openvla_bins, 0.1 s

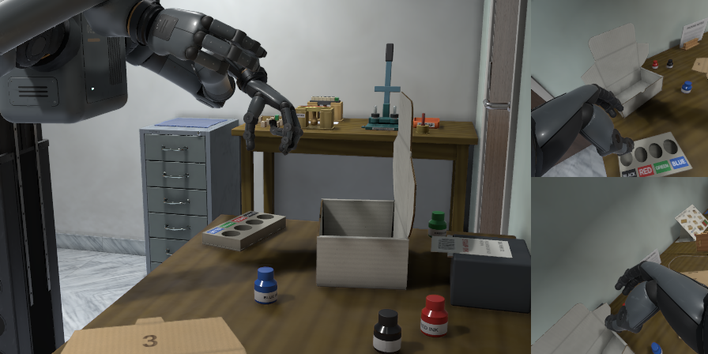R -28 -173 889, 85 38 37, 31 20 -93, 51, tips 17 12 124, 26 79 125, 6 79 124, -13 40 67. L 5 -64 1231, -14 98 -12, -93 -9 36, 54, tips 17 -12 124, 27 -83 125, 6 -81 125, -13 -40 67. Base. Camera 1192, -1 -97 -22

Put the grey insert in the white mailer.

128 128 128 128 128 128 115 128 129 128 128 128 128 128 128 128 128 128 128 125 144 125 134 134 127 124 128 127 128 128 129 128 128 128 128 128 128 128 128 128 128
